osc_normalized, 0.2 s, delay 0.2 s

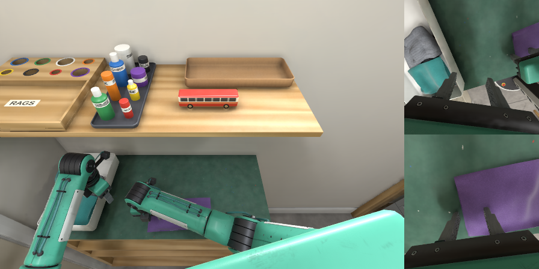R 453 113 853, -1 -3 -100, -23 -97 3, 49. L 526 266 989, 0 1 -100, -70 -72 0, 60. Base. Camera 129 -18 1690, 64 -16 -75, -24 -97 0

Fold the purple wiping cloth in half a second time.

[-0.008, -0.034, -0.001, -0.028, 0.007, 0.008, 0.33, 0.003, 0.003, -0.002, 0.000, 0.000, 0.000, -0.09, 0.000, 0.000, 0.000]
